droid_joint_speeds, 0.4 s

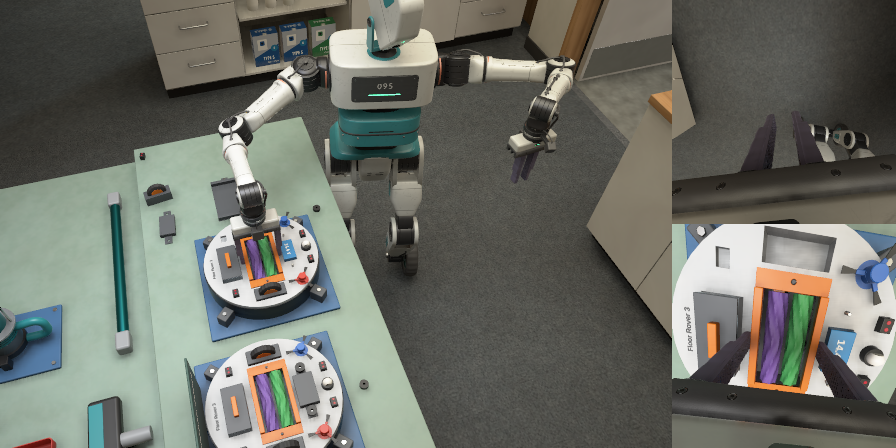R joints 75 47 -65 66 -105 98 2, 561 -393 101, 0 0 -100, -24 97 0, 99. L joints 112 78 -96 110 100 -103 52, 383 399 208, 0 0 -100, 32 -95 0, 25. Torso joints 364. Base. Camera 1573 -202 1440, -64 2 -77, 4 100 -1

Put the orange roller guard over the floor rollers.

[-0.02, 0.00, 0.00, 0.00, 0.00, -0.02, 0.00, 0.11, 0.00, 0.00, 0.00, 0.00, 0.00, 0.00, 0.00, 0.80, 0.001, 0.000, 0.000, 0.000]
